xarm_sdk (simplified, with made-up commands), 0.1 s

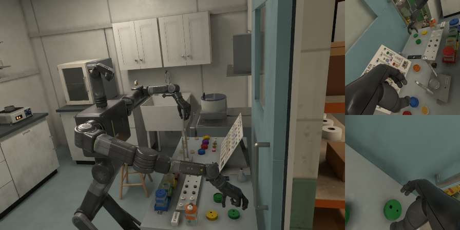R 686 -157 57, -1 -1 -100, 100 1 -1, 76, tips 15 1 125, 24 92 125, 7 92 125, -10 40 66, -21 39 59. L 352 415 303, 0 0 -100, -77 64 0, 27, tips 15 -26 125, 24 -67 125, 6 -68 125, -10 -40 66, -21 -39 60. Base. Camera 704 -1139 867, -25 91 -32, 97 23 -10
right.set_servo_cartesian([686.3, -156.8, 57.1, -179.7, 0.3, 90.4])
right.set_gripper_position(676)
right.move_thumb(14.6, 0.9, 124.7)
right.move_index(24.1, 92.3, 125.2)
right.move_middle(6.6, 92.1, 125.2)
right.move_ring(-9.9, 40.3, 65.9)
right.move_little(-21.1, 39.2, 59.4)
left.set_servo_cartesian([352.0, 415.3, 302.7, -179.9, -0.2, -129.9])
left.set_gripper_position(237)
left.move_thumb(14.7, -25.9, 124.8)
left.move_index(24.0, -67.4, 125.4)
left.move_middle(6.2, -67.8, 124.9)
left.move_ring(-9.5, -39.9, 65.8)
left.move_little(-21.1, -39.3, 59.7)
base.move(0.0, 0.0, 0.0)

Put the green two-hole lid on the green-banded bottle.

right.set_servo_cartesian([686.3, -156.7, 53.2, -179.7, 0.3, 90.4])
right.set_gripper_position(671)
right.move_thumb(14.6, 1.9, 124.7)
right.move_index(24.1, 90.4, 125.2)
right.move_middle(6.6, 90.7, 125.2)
right.move_ring(-10.0, 40.3, 65.7)
right.move_little(-21.5, 39.5, 59.3)
left.set_servo_cartesian([352.0, 415.4, 302.5, -179.9, -0.2, -129.9])
left.set_gripper_position(239)
left.move_thumb(14.8, -25.9, 124.8)
left.move_middle(6.2, -67.9, 124.9)
left.move_ring(-9.6, -39.8, 65.7)
left.move_little(-20.9, -39.4, 59.8)
base.move(0.0, -0.1, 0.0)
